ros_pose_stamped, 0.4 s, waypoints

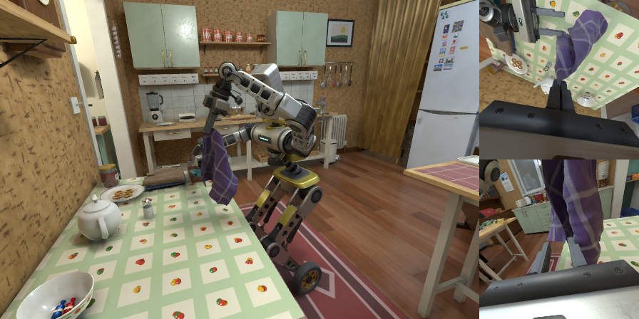R 450 152 942, -4 99 -11, 100 4 -1, 33. L 506 210 1121, 35 -23 -91, 12 97 -21, 2. Base. Camera 796 984 1268, -45 -84 -31, -87 48 -4
right_pose: {position: {x: 0.4503, y: 0.1522, z: 0.9418}, orientation: {x: -0.517, y: -0.535, z: -0.462, w: 0.483}}
right_gripper: {position: 0.0334}
left_pose: {position: {x: 0.5064, y: 0.2100, z: 1.1211}, orientation: {x: 0.038, y: 0.976, z: -0.113, w: 0.183}}
left_gripper: {position: 0.0018}
base: {forward: 0.0000, left: 0.0000, turn_left: 0.000}

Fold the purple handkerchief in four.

right_pose: {position: {x: 0.4487, y: 0.1805, z: 0.9389}, orientation: {x: -0.522, y: -0.531, z: -0.466, w: 0.478}}
left_pose: {position: {x: 0.5061, y: 0.2099, z: 1.1212}, orientation: {x: 0.039, y: 0.976, z: -0.113, w: 0.183}}
left_gripper: {position: 0.0003}
base: {forward: 0.0000, left: -0.0001, turn_left: 0.000}
